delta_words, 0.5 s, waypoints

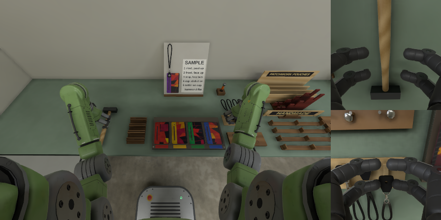R 398 674 397, 0 100 -1, -100 0 0, 6, tips 18 -13 128, 18 9 127, -18 17 131, -18 -16 131. L -361 639 353, -1 100 -1, -100 -1 4, 45, tips 18 31 131, 18 -31 131, -18 -30 130, -18 31 130. Base. Head 0 54. Camera 1531, 0 81 58, 100 0 0

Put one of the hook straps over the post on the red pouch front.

R left 42 up 89 away 28 tipaway 0 close 1t500501500i500499500m500491496r500509496 L right 0 open 1t500500500i500499500m500499500r500501500 B500500500
